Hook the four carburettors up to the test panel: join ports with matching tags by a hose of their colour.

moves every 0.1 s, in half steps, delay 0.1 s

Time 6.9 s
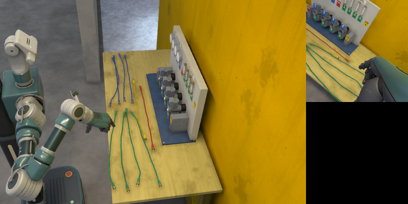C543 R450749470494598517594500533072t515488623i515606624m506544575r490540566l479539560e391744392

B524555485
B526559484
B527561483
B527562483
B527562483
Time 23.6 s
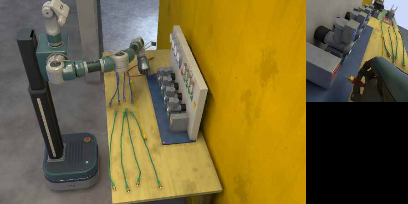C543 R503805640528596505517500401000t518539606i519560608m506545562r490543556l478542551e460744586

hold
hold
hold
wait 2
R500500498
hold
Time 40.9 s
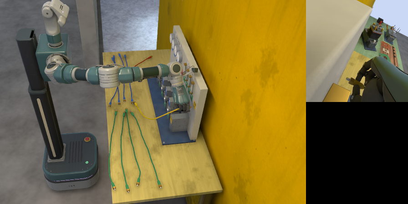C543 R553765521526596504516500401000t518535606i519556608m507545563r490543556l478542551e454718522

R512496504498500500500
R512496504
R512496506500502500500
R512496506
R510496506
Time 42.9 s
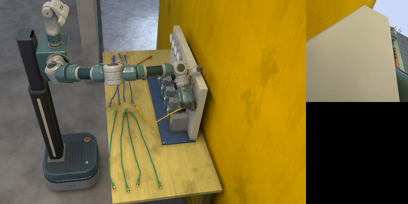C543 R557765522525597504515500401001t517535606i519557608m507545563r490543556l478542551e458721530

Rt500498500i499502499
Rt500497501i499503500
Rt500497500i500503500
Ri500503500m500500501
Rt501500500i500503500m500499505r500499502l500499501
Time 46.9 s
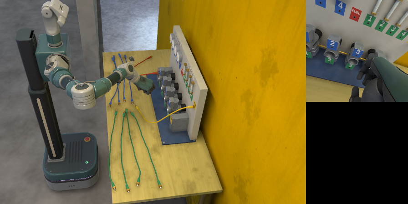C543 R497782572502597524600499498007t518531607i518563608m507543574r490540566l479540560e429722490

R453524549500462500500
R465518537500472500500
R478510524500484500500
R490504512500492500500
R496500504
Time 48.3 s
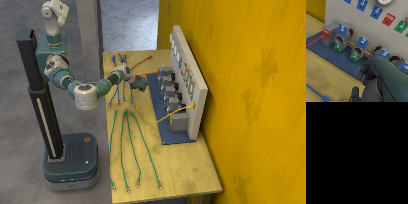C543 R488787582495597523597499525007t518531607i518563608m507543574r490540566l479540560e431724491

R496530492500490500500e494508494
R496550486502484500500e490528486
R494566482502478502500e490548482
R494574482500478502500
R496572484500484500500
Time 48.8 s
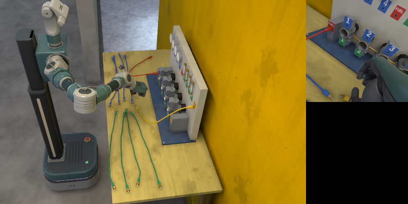C543 R487798579491597522593500536010t518529607i518565608m507543574r490540566l479540560e430730489

R496570490500490500500e500538494
R496566492e500542494
R496558494e502532498
R496550498e506520502
R498542500e506516502
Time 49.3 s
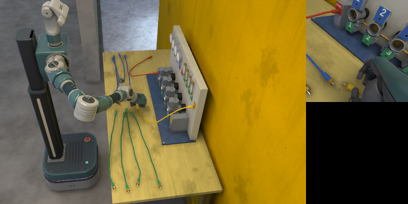C543 R487816576489597522590500544010t518529607i518565608m507543574r490540566l479540560e430739488

R498530502e506516504
R498522502e504510502
R498514500e502506500
Re500502500
R498500502
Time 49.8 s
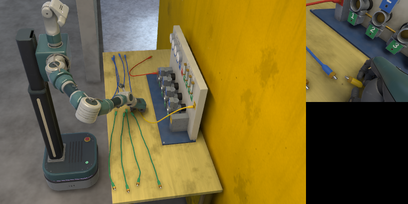C543 R487825576489597522590500544010t518529607i518565608m507543574r490540566l479540560e432743489

hold
Rt500503500i500497500
Rt500505500i500495500
Ri500495500
Ri501495500
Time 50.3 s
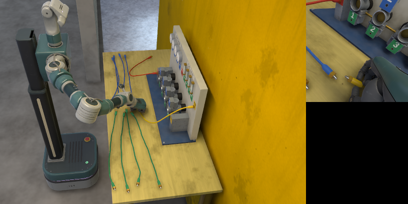C543 R487825576489597522590500544005t518532607i518562608m507543574r490540566l479540560e432743489

Ri501495500
Rt500498499i500499499
Rt501506496i501493496m500500499r500500499l500500499
Rt502515491i503486491m500500497r500500497l500500497
Rt503520488i504482488
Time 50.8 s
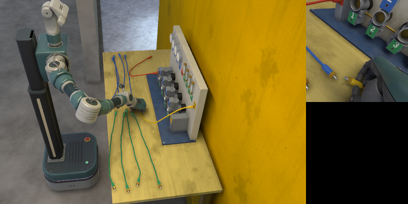C543 R487825576489597522590500544001t518534605i519557607m507543573r490540565l479540559e432743489

Rt502518489m500500497r500500497l501500497
Rt502520489i504481488m500500497r500500497
Rm500500497l501501498
Ri504481487m500500497r500500497l500500498
Rt502520487m500500497l500500498
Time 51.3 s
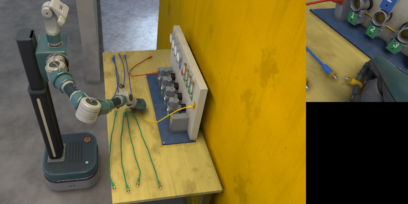C543 R487825576489597522590500544000t518536606i519557608m507543568r490540561l479540555e432743489

Ri504481486m500500497r500501497l500500498
hold
Rm500501498l500501498
hold
R498496502m500501498r500501499l500501499
R498490502
R498476502
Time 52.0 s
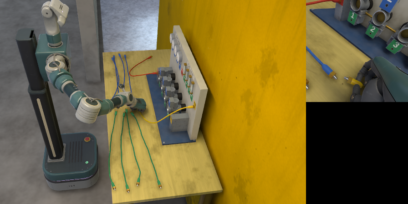C543 R487825576489597522590500544000t518536606i519557608m507544563r490541557l478541551e432743489

R498462502t503519488r499501499
R500454498500504498500
R502454492500512500500
R508464484500520500500
R512474476502528500500
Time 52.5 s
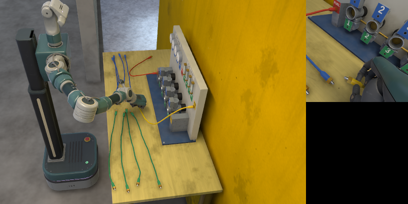C543 R487815575490597522592500540000t518536606i519557608m507545563r490542556l478541551e429740487

R517486468502536500500
R519490464500542500500
R519494464500544500500e494500498
R519494466500544500500
R521492464500544500500
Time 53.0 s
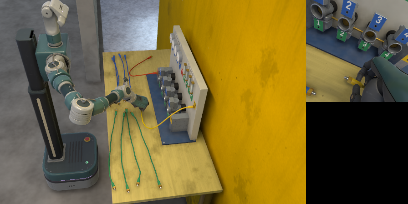C543 R493811566498597526600500507000t518536606i519557608m507545563r490542556l478541551e425740484

R519494464502544500500
R519494464502544500500
R519494464500544500500
R521494464500542500500
R519494464500542500500
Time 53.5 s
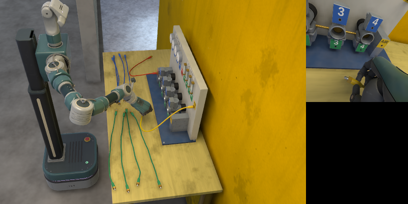C543 R499809556509596526594500466000t518536606i519557608m507545563r490542556l478541551e425741485

R519494464500544498500
R521492466500544498500
R521494466500544500500e522492516
R519494464500544500500
R519492466500544498500
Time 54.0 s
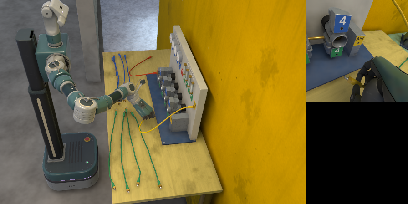C543 R505808546519596521573500431000t518536606i519557608m507545563r490542556l478541551e429741487

R519494466500544498500
R521494466500542498500
R521494466500542498500
R519494468500542500500
R517494470498538500500
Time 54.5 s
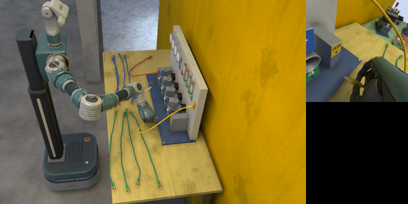C543 R511807536528595513540500408000t518536606i519557608m507545563r490542556l478541551e435740492

R512494478498528500500
R506496486500518498500
R502496494500510498500
R500498498
R500498500498502500500
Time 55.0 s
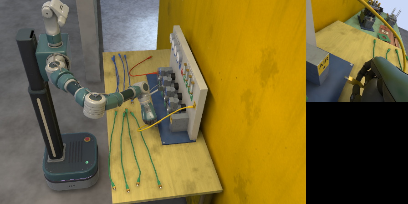C543 R515806530531595506517500401000t518536606i519557608m507545563r490542556l478541551e438740495

R498498502
R498498502500500500500
R500498502
R512496504500500502500
R526496508500500504500
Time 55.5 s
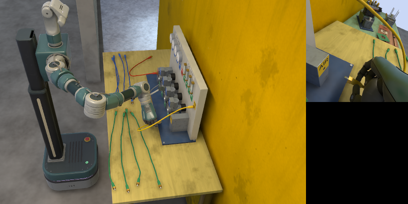C543 R515806529531595505516500401000t518536606i519557608m507545563r490542556l478541551e439740495

R534496511498500504500
R530496509498498504500
hold
R502496502
hold
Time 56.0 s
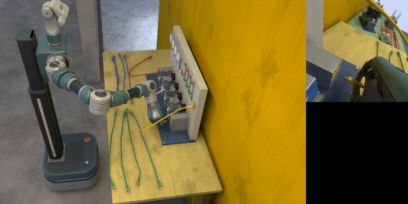C543 R522805531527596504517500401000t518536606i519557608m507545563r490542556l478541551e444740500

hold
hold
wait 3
R504496502500500506500
R510494502498500514500
R518494504496500516500
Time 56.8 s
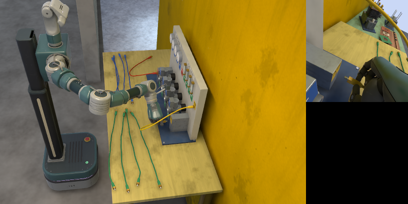C543 R522805531526597504517500401000t518536606i519557608m507545563r490542556l478541551e444740501

R520494506498500514500e523494530
R518496506e518492524
R514496504500500502500
R512498504
R512498506500502500500
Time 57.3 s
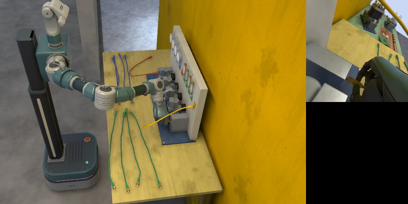C543 R527804532516599503517500401000t518536606i519557608m507545563r490542556l478541551e449738507

R510498508
R510500508
hold
hold
hold
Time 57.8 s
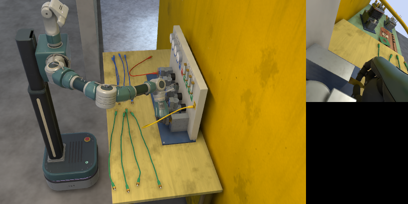C543 R529804532516599503516500401000t517536606i519557608m507545563r490542556l478541551e450739509

R508498508498502500500
R512498510498504500500
R512498510
Rt505518490i505480485r500501500
hold
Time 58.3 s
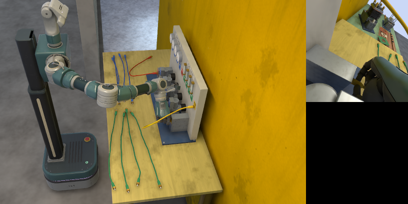C543 R530804533515599502513499401000t516536605i519557608m507545563r490542556l478541551e452739511

hold
R510496508
hold
R504496504502496498500t504519488i505480486
R496496500502494498500
R494496500
hold
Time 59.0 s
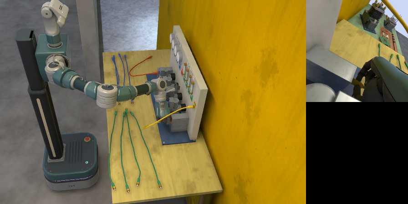C543 R530804533516599503516500401000t516536605i518557608m507545563r490543556l478541551e451739510

R498496504500498500500
hold
hold
Rt502515491i503485490
Rt501505497i501494497
Rt500499500i499500500
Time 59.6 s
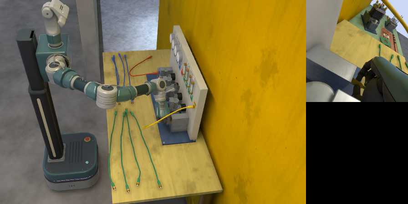C543 R530804533516599503517500401000t517536606i519557608m507545563r490543556l478541551e451739509

Rt500499500i500501500
Rt500498500i500502500
Rt500497501i500502499
Rt500496500i500503499
Rt500498500
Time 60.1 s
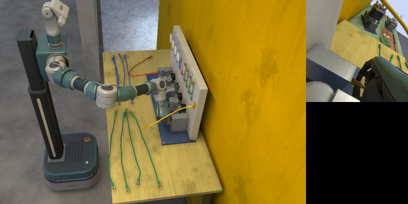C543 R530804533516599503517500401004t517533606i518560608m507545563r490543556l478541551e451739509

Ri499503500m500499504r500499502l500499502
Rm500499506r500500504l500499503
Rt501500500i500501500m500500506r500499504l501497504
Rm499500506r500497504l501499505
Rm499500505r500498504
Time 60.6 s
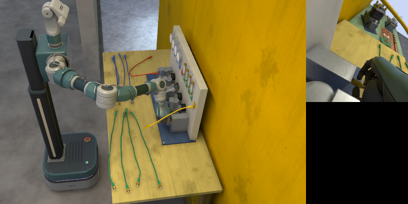C543 R530804533516599503517500401008t517531606i518563608m507544568r490542560l478540554e451739509

Rm500500504r500499505l500501503
Rl500500502
hold
Rm500500501
hold
R496494502
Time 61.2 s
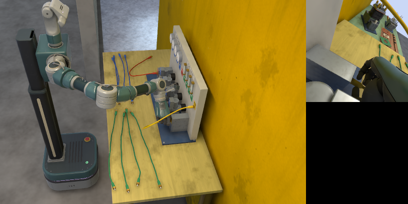C543 R530804533516599503517500401008t517531606i518563608m506544574r490540566l478539559e450739509

R494486500
R484474500
R472466497
R462458497498494500500
R456452497498486500500
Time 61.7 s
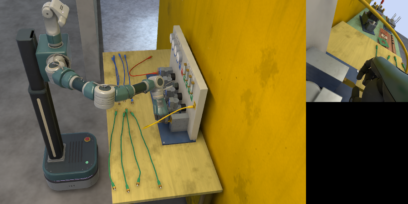C543 R526799532516599503517500402008t517531606i518563608m506543574r490540566l478539559e448737507

R458444499500474498500
R466440503502464498500
R474436510502456500500
R480434514500450500500
R478440516500448498500
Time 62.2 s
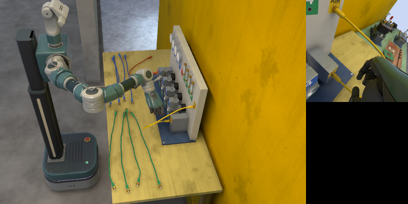C543 R517783533515598508547500412008t517531606i518563608m506543574r490540566l478539559e438732495

R474454518502446498500
R470480519502446498500
R466504523502448498500
R462526525502450498500
R459540527502450498500
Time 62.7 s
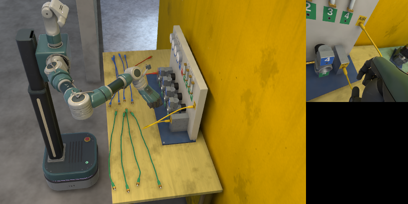C543 R509777538511598515583499445008t517531606i518563608m506543574r490540566l478539559e425733485

R459546527502450500500e456518473
R459546527502450500500
R459546527504452500500
R459548527504452500500
R461548527504450500500
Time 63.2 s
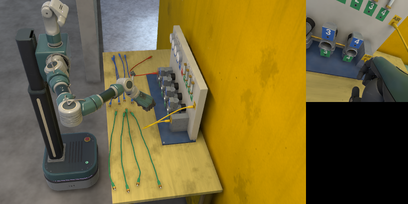C543 R499790545503598520599500488008t517531606i518563608m506543574r490540566l478539559e415738479

R461548527502450500500
R461548527502450500500
R461548527502450500500
R466546523502452500500
R470540521502458500500
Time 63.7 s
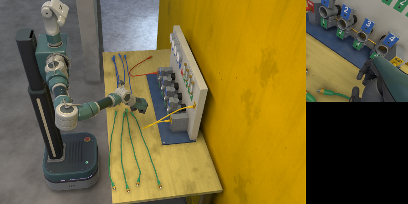C543 R488804552492597521594500535008t517531606i518563608m506543574r490540566l478539559e410742477

R478528518502470500500
R484516512502482500500
R490508506500490500500
hold
R498498502500500500500
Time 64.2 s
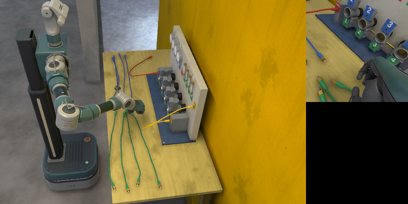C543 R484809555488597520585500553008t517531606i518563608m506543574r490540566l478539559e411743477

hold
R498500502t500498500i499501500
R494508510
R488518520500498500500i500501500
R481530528500496500500
R479540532500496500500
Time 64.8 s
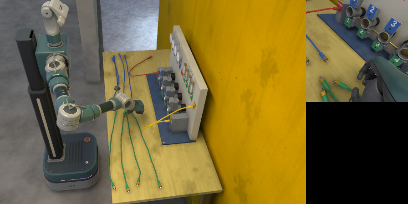C543 R483812558488597520584500554010t517529606i518565608m506544574r490540566l478539559e412743478

R483540528e522502508
R490538516e518498506
R496532508500500500500e512504506
R496528502e508508504
R498520502
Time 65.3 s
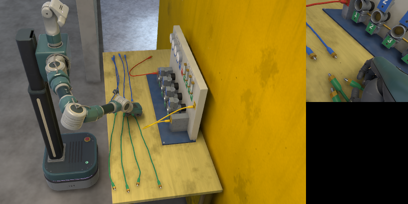C543 R480823562487597520583500555010t518529606i518565608m506544574r490540566l478539559e417744480

R498512502
hold
hold
Rt500503500i500497500
Rt500505500i500495500
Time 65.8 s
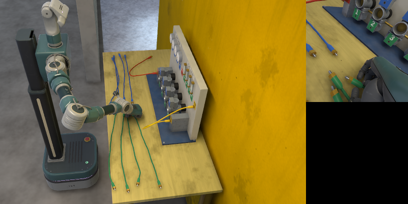C543 R480825562487597520583500555010t518529606i518565608m506544574r490540566l478539559e418745480

Ri500495500
Ri501495500
R498502502t500503500i501495500
Rt500503500i501495500
Rt500503498i500496498
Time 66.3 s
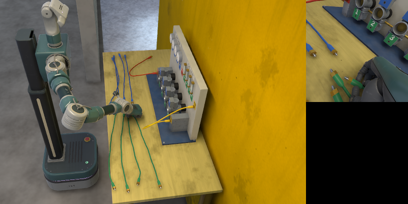C543 R480825562487597520583500555003t518532607i519558608m506544574r490540566l478539559e418745480

Rt501512494i502488493m500500497r500501498l501500498
Rt502520489i504481487r500500497
Rt503522487i505480486m500500497r500500497l501501497
Rm500500497r500500497
Rm500500497r500500497l501500498
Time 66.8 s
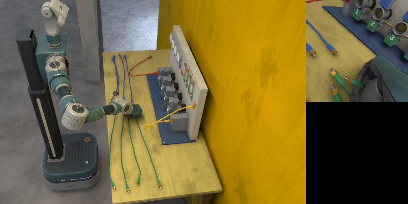C543 R480825562487597520583500555000t518534606i519555608m507544571r490540563l479540557e418745480

Ri505480486m500500497r500500497l500500498
Rt503522487m500500497r500500497l500500498
hold
Ri505479485m500500497r500501497l500501498
hold
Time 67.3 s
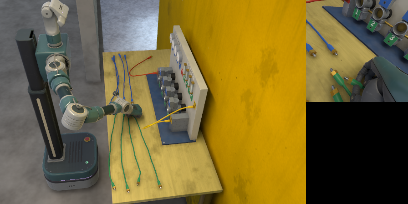C543 R480825562487597520583500555000t518535606i519556608m507544566r490540559l479540554e418745480

hold
R498494504m500501498r500501499l500501498
R498484504
R498466502
R498454502500502500500r499501499
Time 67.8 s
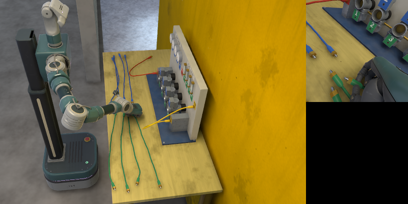C543 R480823562487597520583500555000t518535606i519555608m507545563r490542556l478542551e418745480

R504450500500508500500
R510452496500516500500
R516458492502528500500
R524466488502538500500
R528472487500542502500
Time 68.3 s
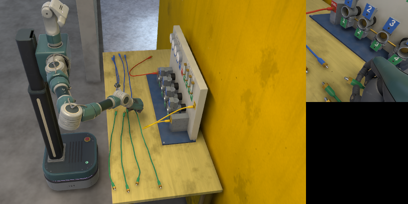C543 R484811561490597523591500541000t518535606i519555608m507545563r489542556l478542550e414743478

R530474487500546500500
R530474487500548500500
R530474487502548500500
R530474487502546500500
R528476487500546500500e524486514
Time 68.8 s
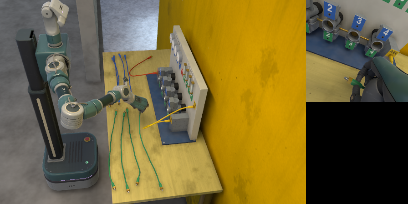C543 R493803557500596526600500499000t518535606i519555608m507545563r489542556l478542550e416742479

R530474487500548500500e530486517
R530474489500548498500
R530478489500546498500
R530484487502546500500
R528494489502546500500
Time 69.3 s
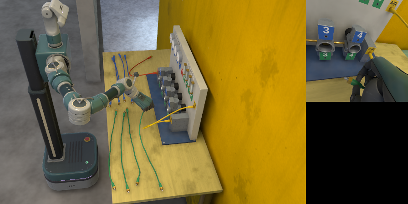C543 R502797553513596525590500456000t518535606i519555608m507545563r489542556l478542550e423740483

R524506490500546500500
R518520492500548498500
R516532494500548498500
R512538496500546498500
R508540496500546498500
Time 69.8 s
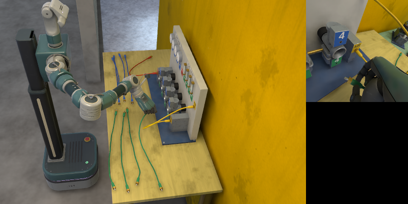C543 R509802550523596518562500422000t518535606i519555608m507545563r489542556l478542550e434740491

R506542498500548500500e543512543
R508542500500548500500
R514536502498542500500
R518532502498534500500
R526520504500524502500
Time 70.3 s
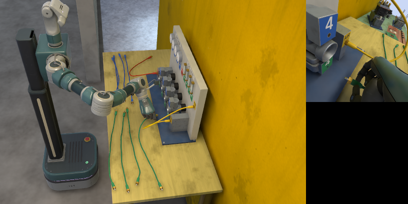C543 R512813549529595507526500403000t518535606i519555608m507545563r489542556l478542550e446745503

R530510505500514504500
R526502504
R516498504
R506496504500500502500
hold
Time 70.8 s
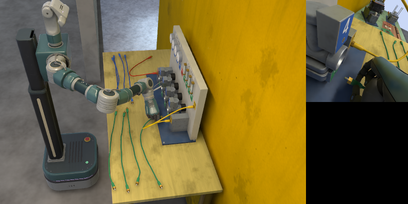C543 R519815549528596505516500401000t518535606i519555608m507545563r489542556l478542550e451747510

R500498502
hold
hold
R504496502498500506500
R512494502496500512500
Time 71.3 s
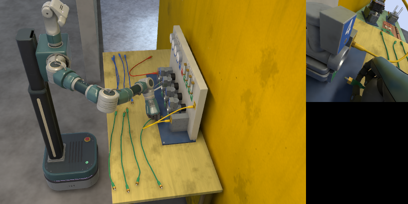C543 R519815549526596505516500401000t518535606i519555608m507545563r489542556l478542550e451747510

R518492504496500514500
R520492504498500512500
R518494504498502508500
R516496504
R514498504
